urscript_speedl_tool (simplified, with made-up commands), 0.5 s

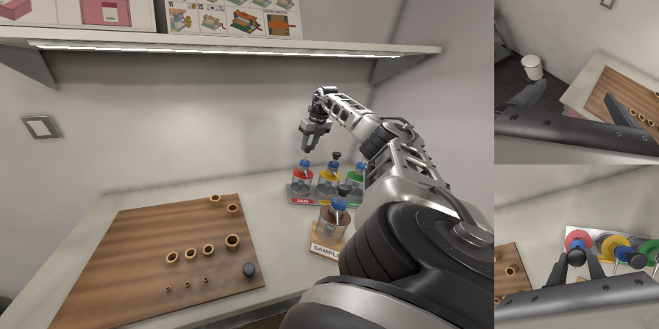R 258 268 648, -4 98 20, 97 0 23, 33. L -470 200 2, -49 54 68, 81 -1 59, 110. Base. Head -48 29. Camera 1369, 0 48 88, 100 0 0

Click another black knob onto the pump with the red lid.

right: speedl(in_tool([-0.006, -0.001, 0.032, 0.00, 0.00, 0.00]), a=5)
right: rq_move(202)
left: speedl(in_tool([0.000, 0.000, 0.000, 0.00, 0.00, 0.00]), a=5)
left: rq_move(0)
set_base([0.000, 0.000, 0.000])
set_head([0.00, 0.00])
